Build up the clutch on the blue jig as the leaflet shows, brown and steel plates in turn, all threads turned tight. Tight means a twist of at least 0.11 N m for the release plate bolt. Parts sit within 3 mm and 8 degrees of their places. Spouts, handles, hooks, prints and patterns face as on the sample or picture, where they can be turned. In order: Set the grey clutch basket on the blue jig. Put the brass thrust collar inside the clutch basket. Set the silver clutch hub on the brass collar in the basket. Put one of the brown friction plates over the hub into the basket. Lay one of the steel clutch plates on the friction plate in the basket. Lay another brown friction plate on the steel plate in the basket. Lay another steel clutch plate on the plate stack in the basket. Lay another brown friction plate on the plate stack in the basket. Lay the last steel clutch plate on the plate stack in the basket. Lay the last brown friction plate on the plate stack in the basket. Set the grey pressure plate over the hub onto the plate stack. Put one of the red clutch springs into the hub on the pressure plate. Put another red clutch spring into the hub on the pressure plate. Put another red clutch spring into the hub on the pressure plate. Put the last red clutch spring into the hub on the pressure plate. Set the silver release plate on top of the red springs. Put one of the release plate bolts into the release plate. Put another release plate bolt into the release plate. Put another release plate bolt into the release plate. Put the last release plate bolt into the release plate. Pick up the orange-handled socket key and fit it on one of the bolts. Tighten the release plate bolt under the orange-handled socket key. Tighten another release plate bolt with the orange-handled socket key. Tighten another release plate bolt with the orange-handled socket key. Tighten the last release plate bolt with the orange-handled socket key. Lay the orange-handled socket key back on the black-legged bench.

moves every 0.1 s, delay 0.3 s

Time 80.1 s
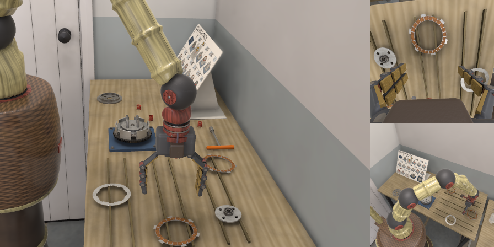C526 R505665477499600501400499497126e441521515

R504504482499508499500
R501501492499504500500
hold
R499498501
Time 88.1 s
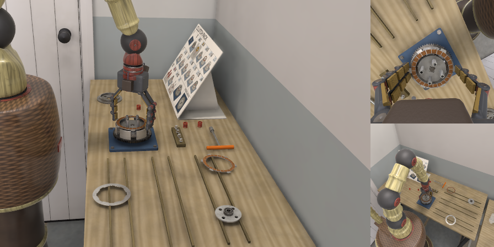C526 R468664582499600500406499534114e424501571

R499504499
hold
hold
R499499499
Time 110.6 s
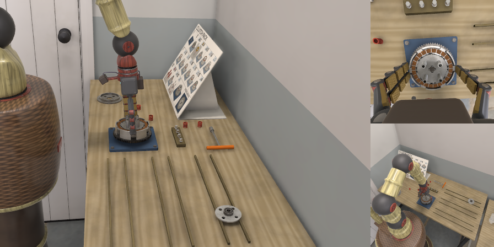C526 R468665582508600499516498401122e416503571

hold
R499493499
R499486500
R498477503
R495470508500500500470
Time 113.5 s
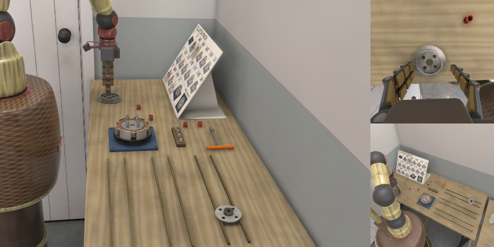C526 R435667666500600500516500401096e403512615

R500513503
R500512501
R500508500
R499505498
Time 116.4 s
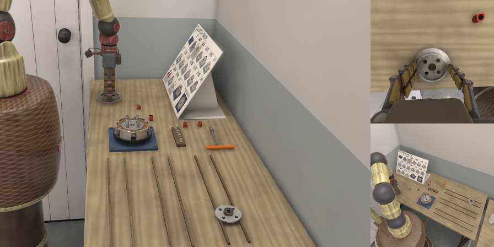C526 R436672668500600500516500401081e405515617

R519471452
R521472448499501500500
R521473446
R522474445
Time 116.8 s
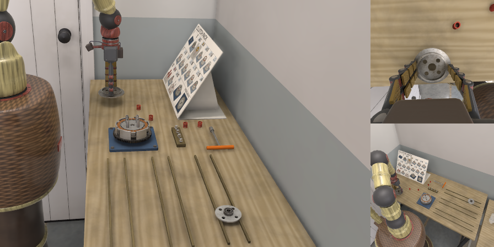C526 R441662655500600501516501401081e404505604

R522474445
R522474445
R521475445498501500500
R522478445
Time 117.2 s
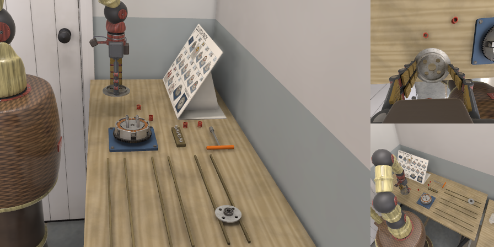C526 R449651632500600501515501401081e403497588

R522485445499501499500
R522494446499501499500
R521506447
R520515451
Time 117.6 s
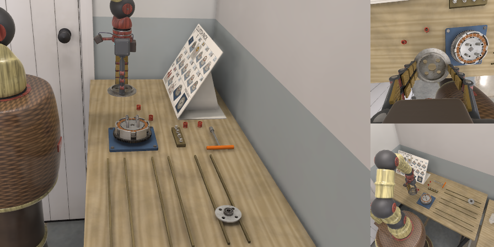C526 R458642610499600501514501401081e400492575

R516520459
R512519470
R506514482
R502509491
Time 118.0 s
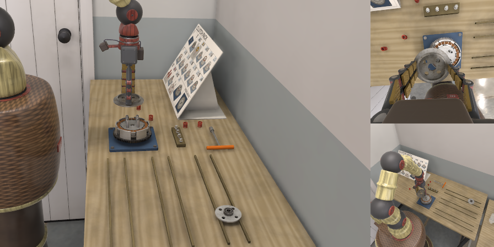C526 R466646589499600501513501401081e406494569

R500504496
R499500498500501500500
hold
R500498499
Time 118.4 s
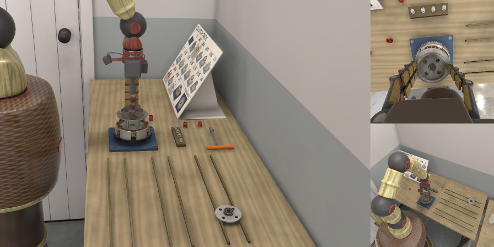C526 R468652582500600500513500401081e410496569

R500499499
R500500499
R499501499
R499503499
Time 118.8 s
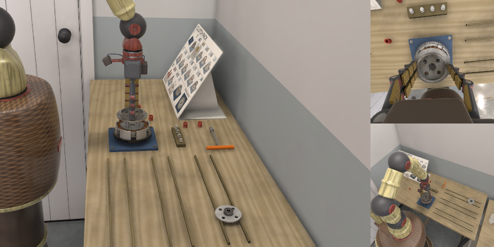C526 R468652582500600500512500401081e410496569

R499504499
R500504499
R500502499
R499501499
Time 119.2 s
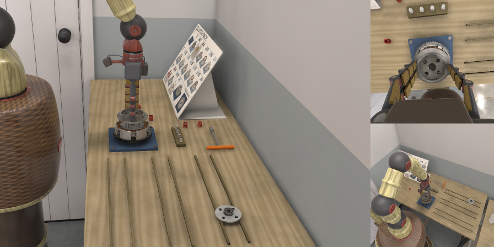C526 R468653582500600499512500401081e412497569

hold
hold
hold
R499500499
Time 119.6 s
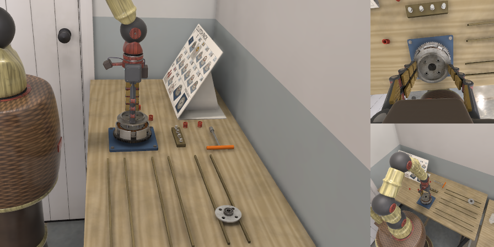C526 R468655582500600500512500401081e413498569

R499503499
R499508499
R499510499
R499509499
R499505499
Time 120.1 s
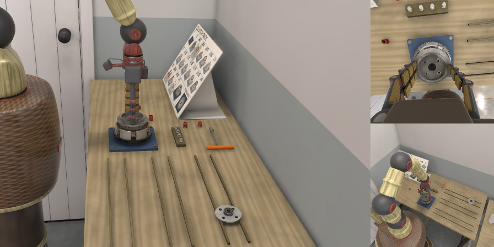C526 R468657582500600500512500401081e414499569

hold
hold
hold
R500499499500500500512
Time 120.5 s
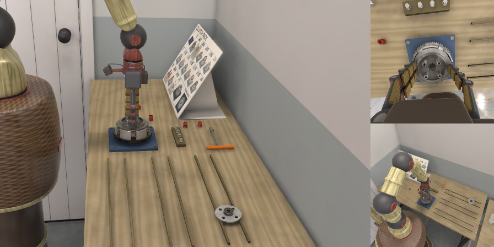C526 R468660582500600500512500401081e416501570

hold
hold
hold
hold
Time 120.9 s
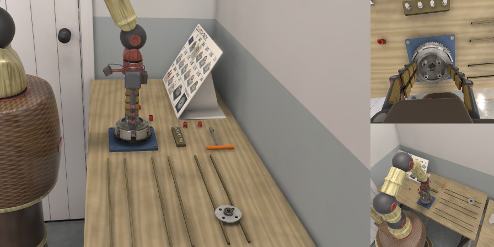C526 R468660582500600499512499401081e417501570

hold
hold
hold
R499498499
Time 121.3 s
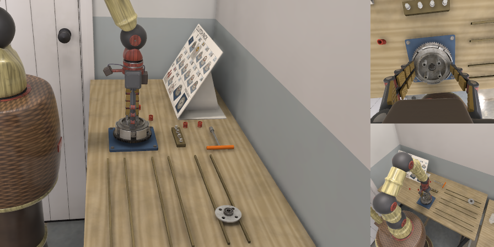C526 R468660582500600499512499401093e416501570

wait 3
R499493499
R500486499
R502473501
R506461504500500500460
R510448507500500500460
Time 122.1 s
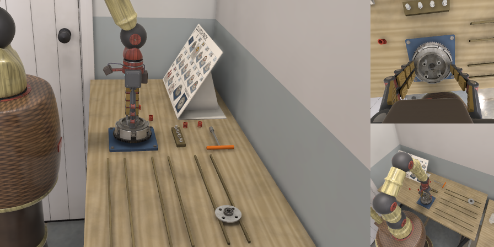C526 R468658582500600499512499401093e415499570

R515441509500500500460
R518439511
R520444513
R523461515500500501460
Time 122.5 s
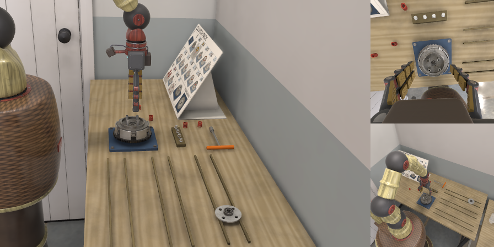C526 R472639585500600499512499401092e404491568

R526483517500500501460
R530512520500500500460
R533533522500500500468
R533547523
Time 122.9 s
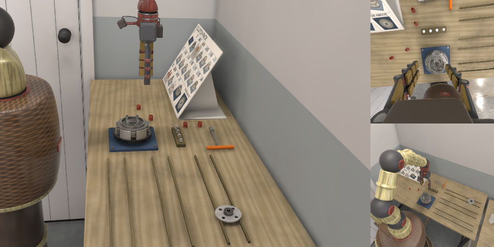C526 R482622591500600499512499401062e403488569

R534551523501500499500
R533552522
R533551522
R530547521
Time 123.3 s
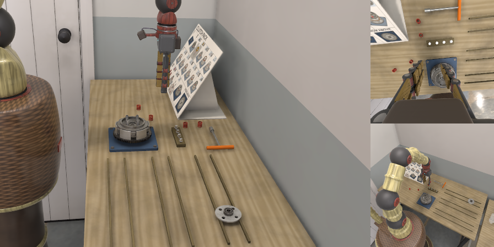C526 R497640600499600499512499401038e423500577

R526541518
R519529513
R512517507
R505507503
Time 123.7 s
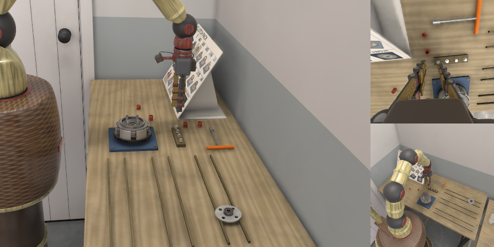C526 R510660608499600499512499401030e440516584

hold
hold
hold
R500501500500502500500
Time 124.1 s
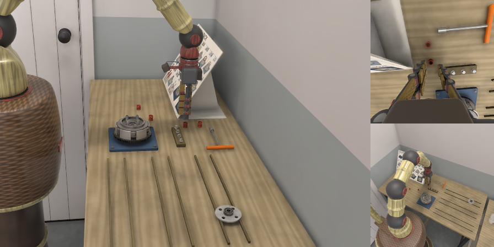C526 R513665611500600499512499401030e443520586

R501504500500504500500
R501508501500506500500
R501512501500507500500
R500513500500506500500
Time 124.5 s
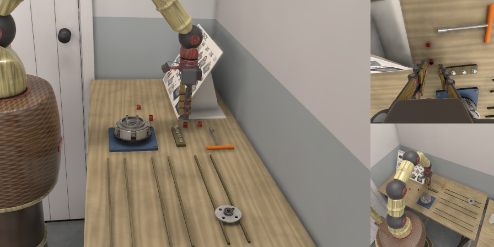C526 R514666611500600499510499400030e444521586

R500513499
R499509499
R499505499
R499501500501500499500
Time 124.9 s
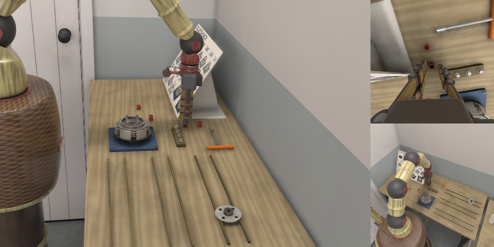C526 R514672611499600499502499400030e447525587

hold
hold
R499498499500500500482
hold
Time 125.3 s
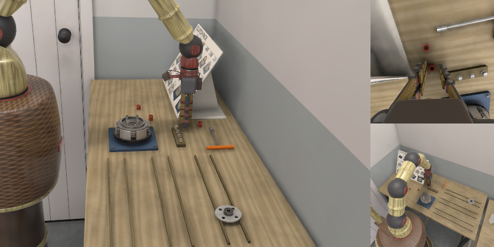C526 R514674612500600500502500400030e447526587

hold
hold
hold
hold
hold
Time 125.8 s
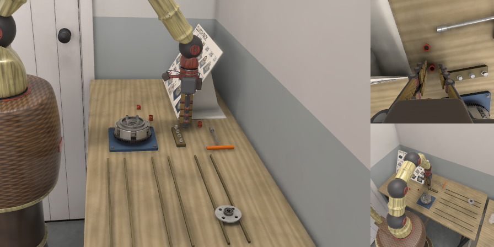C526 R514674612500600500502500400022e447526587

hold
R499498499500500500496
hold
hold
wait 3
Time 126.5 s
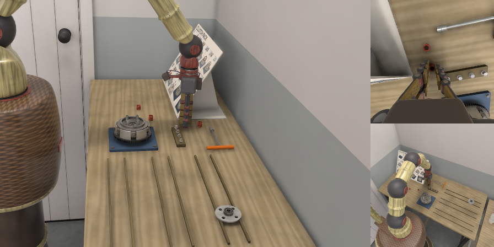C526 R514673612500600500502500400015e447526587

hold
R499493498
R498487498500501500500
R493478495500503500500
R486471491500506500500
R476463484500510500500
R468459479500513500500
R461458475500516500500
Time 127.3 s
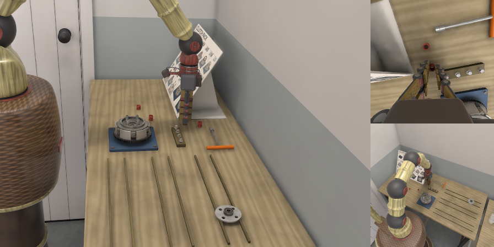C526 R512668611500600500499500400015e443520585

R457459473500518501500
R456463472499519502500
R457470472499519502500
R458485473499518501500
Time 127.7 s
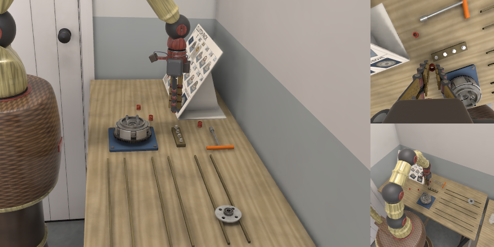C526 R499652603502600500480501402015e427504578

R460500475500517501500
R466514479500514501500
R476519484500511501500
R485518490499506501500
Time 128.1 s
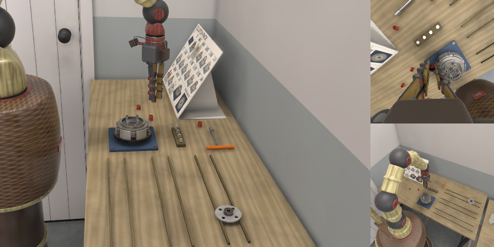C526 R481642592501600500455500411015e412495571

R493511495500503500500
R497504498
R498500498
hold
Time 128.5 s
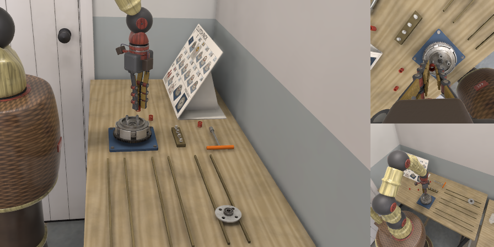C526 R472650587500600500444500417015e412496571

hold
R499500499
R500501499
R500503499
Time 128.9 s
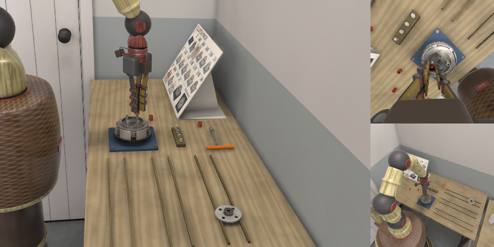C526 R472651587500600500443500418015e412496571

R500504499
R499504499
R499503499
hold
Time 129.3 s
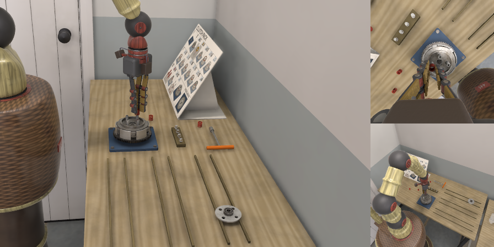C526 R472652587500600500443500418015e414497571

hold
hold
R499500499
R499502499
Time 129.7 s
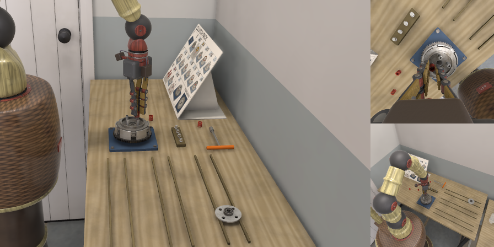C526 R472653587500600500443500418015e414498571

R499506499
R499508499
R499507499
R499504499
hold
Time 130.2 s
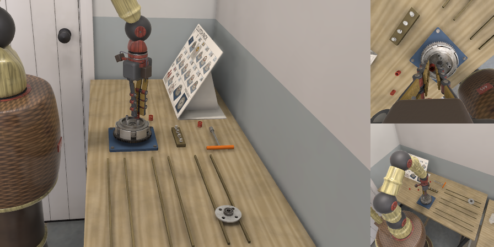C526 R472656587500600500443500418015e416499572

hold
hold
R499498499500500500510
R499498499499500500509
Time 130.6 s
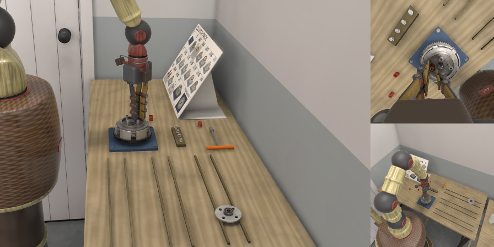C526 R472658587500600500443500418015e417500572

hold
R499499499500500500500
hold
hold
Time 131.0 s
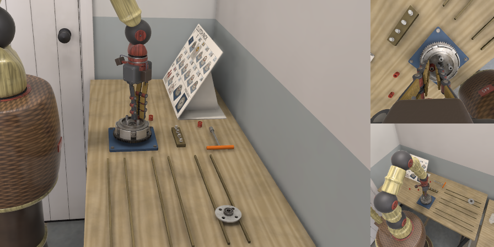C526 R472657587500600499443499418018e417500572

hold
hold
R499494499
R499488500
R499481502
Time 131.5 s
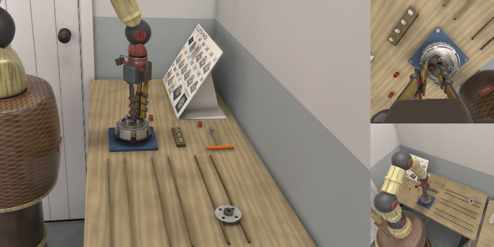C526 R472658587500600499443500418024e417500572

R498478507500499500506
R498481518500497500500
R496489530500495500500
R495501543500493500500
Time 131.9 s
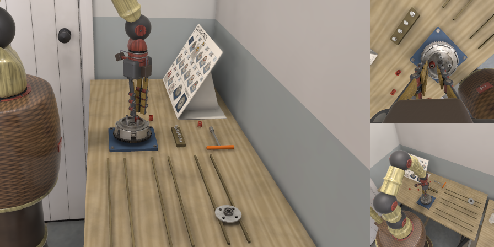C526 R472651588501600499443500418024e413497572

R494511553501492500500
R494518558501491501500
R494519560501490501500
R493519560501490500500
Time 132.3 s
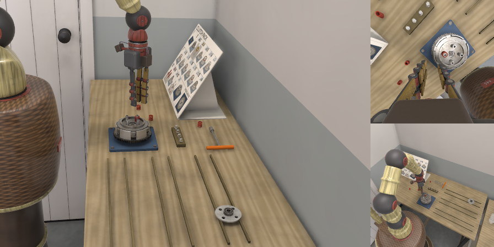C526 R471651605501600499451499413030e413498580

R492518559501491500500
R493516553502492500500
R495514545502493500500
R497510531502495500500
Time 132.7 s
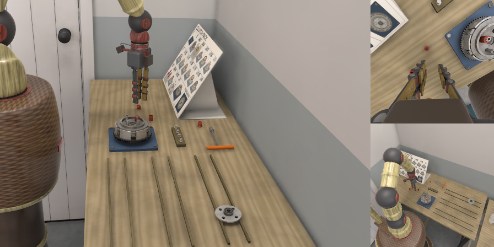C526 R469660631500600498463498407030e418506595

R498506519502497500500
R499501508
R498499502501499500500
hold
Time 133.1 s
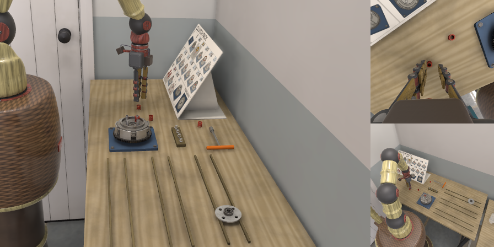C526 R468665646500600499471499404030e420512604

hold
R500501499
R500504498
R499509498
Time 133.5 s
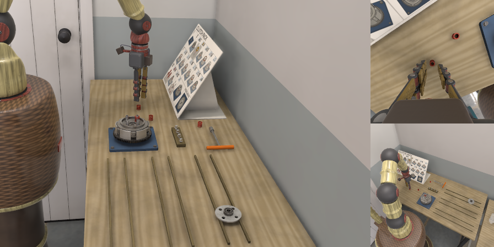C526 R468665646500600500471500404030e420512604

R499512498
R499513499
R499512499
R499508499
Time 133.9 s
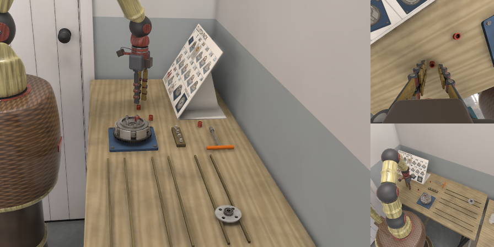C526 R468669646500600500471500404030e422514606

R499504499
R499501499
hold
hold
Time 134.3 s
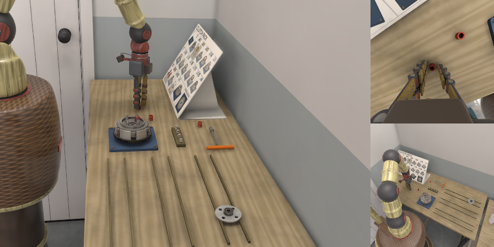C526 R468673646500600500471500404030e423517607

R499498499500500499482
hold
hold
hold
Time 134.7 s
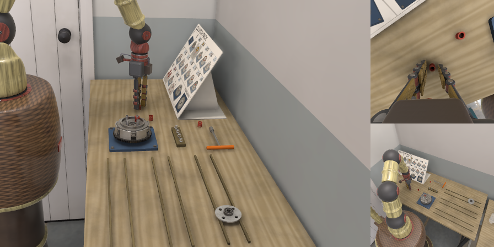C526 R468673646500600500471500404030e423517607

hold
hold
hold
hold
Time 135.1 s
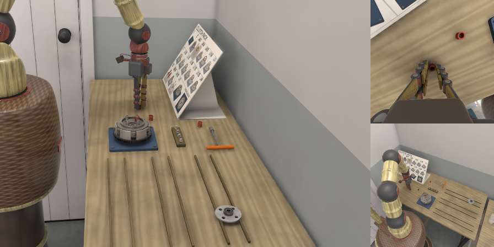C526 R468673646500600500472500404015e423517607

R499498499500500500495
hold
hold
hold
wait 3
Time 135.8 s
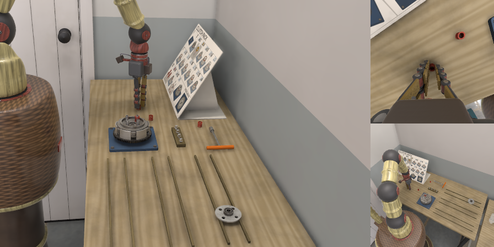C526 R468673646500600500471500404015e423517607

R500494498
R499489497500499500500
R499480492500496500500
R498473484500491500500
R499467473500484500500
R498465462500479500500
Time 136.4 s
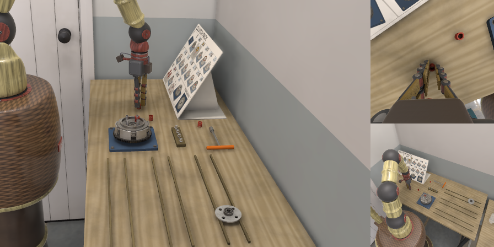C526 R468671645500600500473500404014e422514605

R498464454500474500500
R497464449499470500500
R497465447499468500500
R497466447499468500500
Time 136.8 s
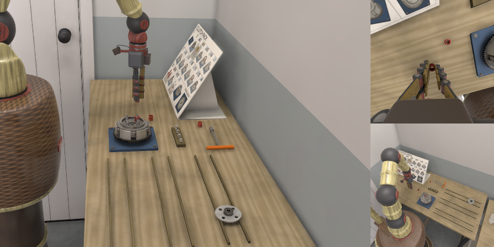C526 R467658633501600501497501400014e415503593

R497473446498468500500
R498481446498468500500
R498495449498470500500
R498507453498472500500
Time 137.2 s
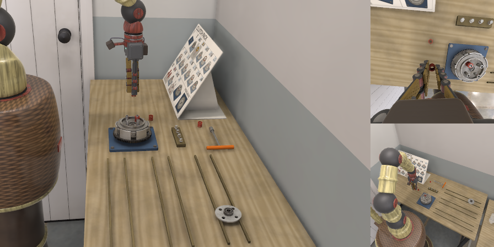C526 R465644612501600501540501408014e405493578

R497518461498477500500
R498521471499483500500
R498517482499490500500
R499510491499495500500
